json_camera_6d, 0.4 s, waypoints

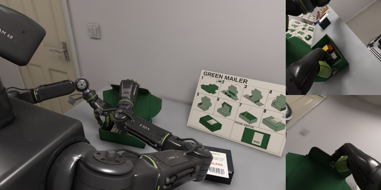R -65 -34 926, 12 -10 99, 3 -99 -10, 0, tips 15 41 123, 21 53 125, 4 52 125, -13 50 123, -28 52 110. L -187 148 970, 0 87 49, -93 -17 31, 4, tips 16 -36 124, 21 -55 126, 4 -54 126, -12 -54 121, -27 -52 109. Base. Camera 1488, -1 -87 -50
{"right": {"position": [-0.065, -0.034, 0.926], "rotation": [-0.993, -0.038, 0.112, 0.027, -0.995, -0.100], "gripper": 0.000, "thumb": [0.015, 0.041, 0.123], "index": [0.021, 0.053, 0.125], "middle": [0.004, 0.052, 0.125], "ring": [-0.013, 0.050, 0.123], "little": [-0.028, 0.052, 0.110]}, "left": {"position": [-0.187, 0.148, 0.970], "rotation": [-0.356, 0.462, -0.812, -0.934, -0.171, 0.312], "gripper": 0.004, "thumb": [0.016, -0.036, 0.124], "index": [0.021, -0.055, 0.126], "middle": [0.004, -0.054, 0.126], "ring": [-0.012, -0.054, 0.121], "little": [-0.027, -0.052, 0.109]}, "base": [0.000, 0.000, 0.000]}

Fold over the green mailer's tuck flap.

{"right": {"position": [-0.065, -0.017, 0.932], "rotation": [-0.992, -0.055, 0.110, 0.009, -0.925, -0.380], "gripper": 0.000, "thumb": [0.020, 0.074, 0.104], "index": [0.019, 0.030, 0.114], "middle": [0.005, 0.042, 0.120], "ring": [-0.011, 0.040, 0.118], "little": [-0.026, 0.047, 0.108]}, "left": {"position": [-0.187, 0.148, 0.971], "rotation": [-0.362, 0.458, -0.812, -0.932, -0.184, 0.312], "gripper": 0.000, "thumb": [0.016, -0.062, 0.113], "index": [0.020, -0.040, 0.120], "middle": [0.004, -0.047, 0.122], "ring": [-0.012, -0.051, 0.120], "little": [-0.027, -0.051, 0.109]}, "base": [0.000, 0.000, 0.000]}
